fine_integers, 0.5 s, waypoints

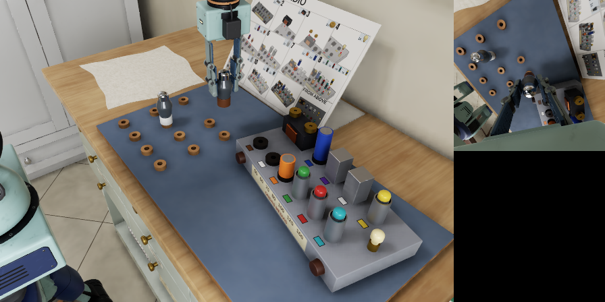R 541 77 162, 0 1 -100, 98 -21 0, 38. Base. Camera 117 -523 600, 44 61 -66, 81 -59 0
54063,7741,16241,-24400,-19707,-73,3806,0,0,0

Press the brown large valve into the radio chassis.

54734,-3876,16951,-24440,-19718,-27,2832,-3,-1,0
